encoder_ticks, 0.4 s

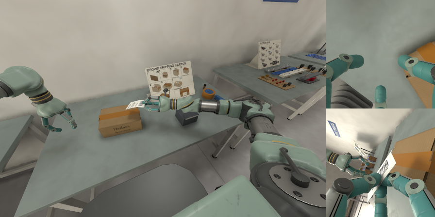R joints 64 57 -81 103 -4 13 -106, 581 -126 200, 53 84 -11, -14 -4 -99, 0, tips 0 -7 146, 5 3 145, -5 3 145. L joints 101 33 -105 67 139 -105 -124, 599 259 179, -6 -4 -100, 98 -17 -5, 56, tips 0 36 146, 31 -18 147, -31 -18 147. Torso joints 315. Base. Head -23 42. Camera 103 -34 596, 68 -29 -67, -40 -92 0
2776,2691,1122,3222,2003,2198,846,0,0,-7,146,5,3,145,-5,3,145,3197,2425,855,2812,3626,849,635,56,0,36,146,31,-18,147,-31,-18,147,315,0,0,2048,1782,2526

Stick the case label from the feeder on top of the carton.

3112,2471,810,2981,1779,2503,982,29,0,16,131,-22,-13,120,22,-13,120,3201,2431,851,2815,3621,850,638,56,0,35,146,31,-18,147,-31,-18,147,314,0,0,2048,1782,2526
